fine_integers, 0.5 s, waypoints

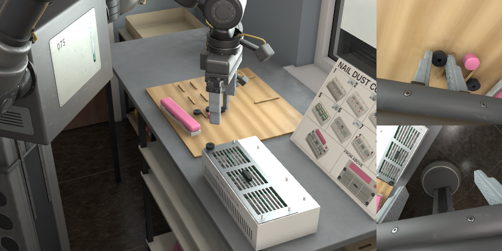R 518 -99 434, 0 0 -100, 0 -100 0, 110. L 350 544 29, -1 0 -100, -55 -83 0, 23. Base. Camera 752 -1014 988, -27 80 -54, 95 31 -1
51809,-9872,43437,31412,1,-9,11000,34971,54428,2871,30047,-9102,-88,2345,0,0,0

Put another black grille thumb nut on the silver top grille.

51807,-9887,43440,31413,-4,-12,11000,35342,53458,8049,30076,-9118,97,0,27,5,-8
